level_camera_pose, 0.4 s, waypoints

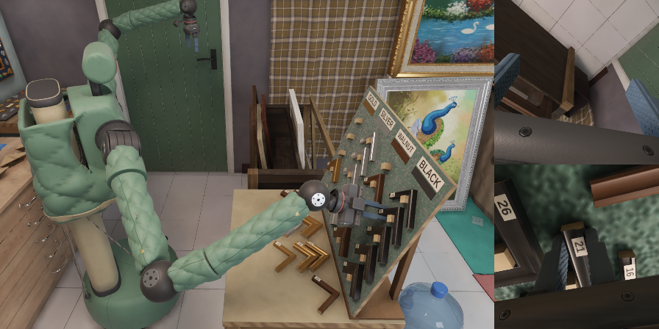R 380 641 748, 96 29 -1, 22 -68 70, 20. L -302 448 1905, 0 100 0, -47 0 88, 110. Base. Camera 1689, 0 54 84, 100 1 0
R595660437596529499522432570020 L424612726500600500453500588110 B500500500

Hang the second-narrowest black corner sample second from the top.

R595660437596529499522432570032
